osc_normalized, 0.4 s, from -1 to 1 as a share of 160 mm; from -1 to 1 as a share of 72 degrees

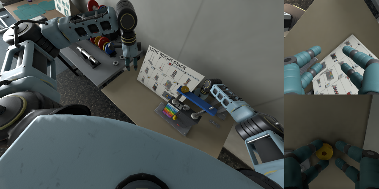R 542 -265 19, 0 -1 -100, 37 93 0, 21, tips 21 -22 130, 19 15 129, -19 14 129, -19 -13 128. L 443 201 328, 0 1 -100, 91 41 0, 37, tips 19 27 131, 19 -26 131, -19 -27 131, -19 26 131. Base. Camera 113 22 714, 42 15 -90, 34 -94 0

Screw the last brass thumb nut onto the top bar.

[0.001, -0.001, 0.004, 0.000, 0.000, 0.000, 1.00, 0.009, -0.010, 0.011, 0.000, 0.015, 0.012, 0.000, 0.012, 0.011, 0.000, 0.001, 0.003, 0.001, -0.002, 0.000, 0.000, 0.000, 0.000, 0.35, 0.000, 0.000, 0.000, 0.000, 0.000, 0.000, 0.000, 0.000, 0.000, 0.000, 0.000, 0.000, 0.000, 0.000, 0.000]
